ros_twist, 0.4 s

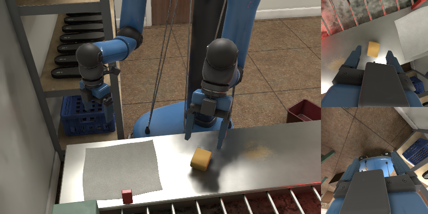R 522 -61 727, 0 0 -100, 0 -100 0, 94. L 517 348 845, 41 12 -91, 26 -96 0, 75. Camera 1033 599 1428, -61 -46 -64, -61 80 0

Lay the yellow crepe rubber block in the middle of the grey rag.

right_twist: {linear: {x: 0.000, y: 0.000, z: -0.001}, angular: {x: 0.00, y: 0.00, z: 0.00}}
right_gripper: {position: 0.094}
left_twist: {linear: {x: 0.000, y: 0.000, z: -0.052}, angular: {x: -0.02, y: -0.01, z: -0.03}}
left_gripper: {position: 0.075}
